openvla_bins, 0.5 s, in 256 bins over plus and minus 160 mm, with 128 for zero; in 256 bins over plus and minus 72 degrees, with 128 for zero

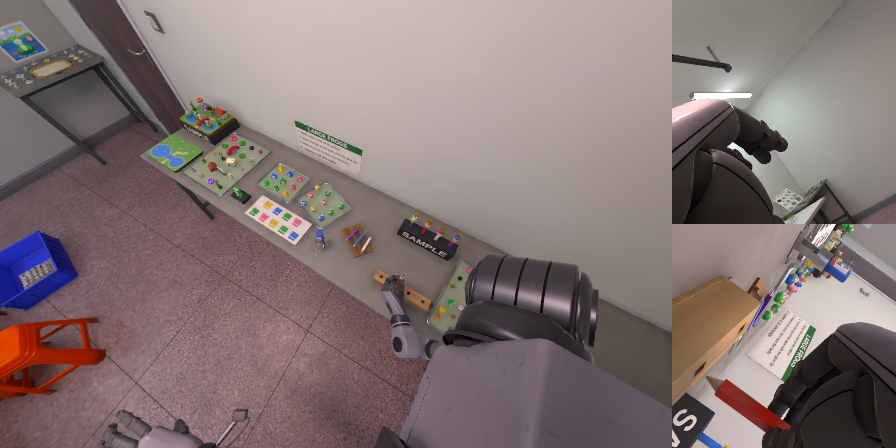R 244 221 863, 55 -67 50, -83 -44 34, 6, tips 15 37 125, 21 59 126, 5 58 126, -12 42 56, -28 40 51. L -378 407 457, -77 14 63, 58 56 59, 96, tips 15 12 123, 26 -105 124, 5 -106 125, -16 -106 122, -40 -102 103. Base. Camera 983, 0 -50 -87

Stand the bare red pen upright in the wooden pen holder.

127 137 143 128 129 126 0 128 128 128 128 128 128 128 128 128 128 128 128 128 128 128 128 128 128 128 128 128 255 128 128 128 128 128 128 128 128 128 128 128 128 128 128 128 128 128 128
